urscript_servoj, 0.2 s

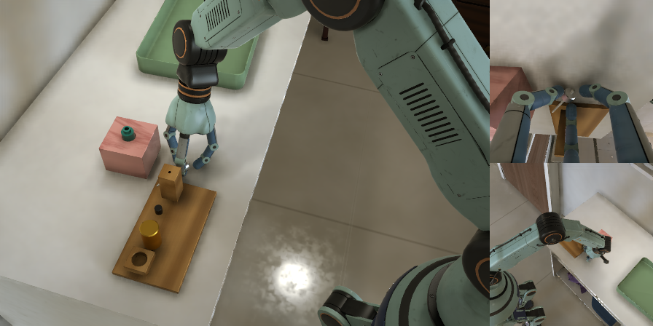R joints 7 39 91 25 51 161, 497 11 20, -9 32 -94, -99 8 12, 28, tips 0 -22 146, 19 11 146, -19 11 147. Torso joints 217. Base. Camera 120 394 733, 32 -51 -80, -81 -59 5
servoj([0.1257, 0.6832, 1.5843, 0.4414, 0.8843, 2.8049])
rq_move(205)
set_thumb([0.000, -0.022, 0.146])
set_index([0.019, 0.011, 0.146])
set_middle([-0.019, 0.011, 0.147])
set_torso([0.217])
set_base([0.000, 0.000, 0.0000])

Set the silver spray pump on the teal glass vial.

rq_move(219)
set_thumb([0.000, -0.018, 0.146])
set_index([0.015, 0.009, 0.146])
set_middle([-0.015, 0.008, 0.147])
